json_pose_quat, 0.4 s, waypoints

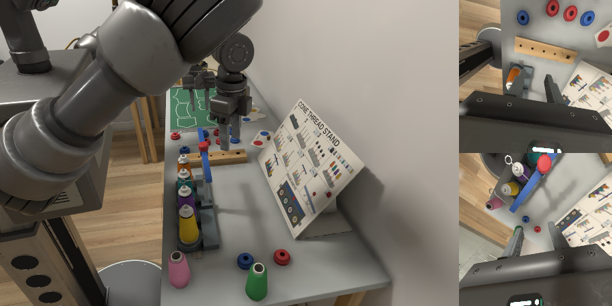R 444 -130 329, 0 0 -100, 67 75 0, 51. L 432 231 252, -1 -8 -100, 99 -11 0, 38. Base. Camera 291 -661 675, 22 79 -57, 96 -27 1
{"right": {"position": [0.444, -0.130, 0.329], "rotation": [0.000, -0.356, -0.934, 0.002], "gripper": 0.051}, "left": {"position": [0.432, 0.231, 0.252], "rotation": [0.027, 0.743, 0.668, -0.032], "gripper": 0.038}, "base": [0.000, 0.000, 0.000]}

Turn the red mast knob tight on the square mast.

{"right": {"position": [0.444, -0.129, 0.329]}, "left": {"position": [0.379, 0.164, 0.216], "rotation": [0.175, 0.733, 0.623, -0.210]}}
